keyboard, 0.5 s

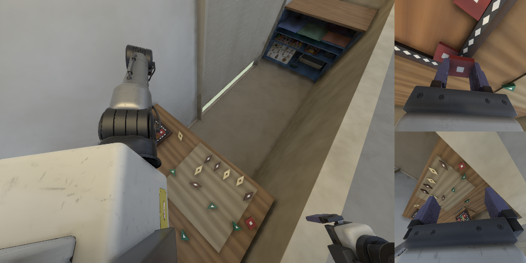R 328 424 -92, 0 100 0, 16 0 -99, 94. L -299 784 334, 0 100 0, 91 0 -41, 43. Base. Camera 1668, 0 88 47, 100 0 0

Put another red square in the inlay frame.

L> a76 f3 w65 e13 x10
